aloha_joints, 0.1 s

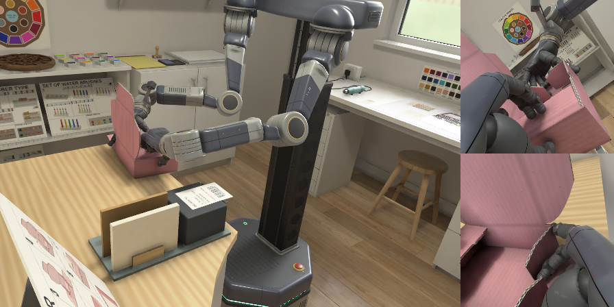R joints -39 26 73 81 38 -78 -19, 542 -109 844, 5 82 -57, 100 -4 2, 96, tips 11 -24 118, 20 134 107, 3 61 126, -9 32 67, -19 31 61. L joints 18 52 -37 40 95 -88 -94, 559 56 880, -4 -49 -87, 8 87 -49, 36, tips 15 -22 124, 23 -72 125, 6 -74 125, -10 -40 66, -22 -39 60. Torso joints 585. Base. Camera 1049 942 1389, -59 -68 -43, -78 61 10
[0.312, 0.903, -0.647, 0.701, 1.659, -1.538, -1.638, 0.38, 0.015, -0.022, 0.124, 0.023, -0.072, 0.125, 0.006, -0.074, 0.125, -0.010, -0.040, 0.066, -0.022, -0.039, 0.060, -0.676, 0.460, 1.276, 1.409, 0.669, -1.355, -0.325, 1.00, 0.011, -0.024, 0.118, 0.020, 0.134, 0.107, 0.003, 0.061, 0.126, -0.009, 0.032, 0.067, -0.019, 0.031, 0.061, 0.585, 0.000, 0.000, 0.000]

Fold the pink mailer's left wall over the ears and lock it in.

[0.321, 0.908, -0.748, 0.864, 1.480, -1.455, -1.490, 0.32, 0.015, -0.027, 0.124, 0.023, -0.071, 0.125, 0.006, -0.073, 0.125, -0.010, -0.040, 0.067, -0.021, -0.039, 0.060, -0.676, 0.463, 1.272, 1.389, 0.647, -1.346, -0.318, 0.96, 0.015, -0.013, 0.123, 0.020, 0.131, 0.109, 0.002, 0.059, 0.126, -0.010, 0.033, 0.067, -0.018, 0.032, 0.062, 0.584, 0.000, 0.000, 0.000]
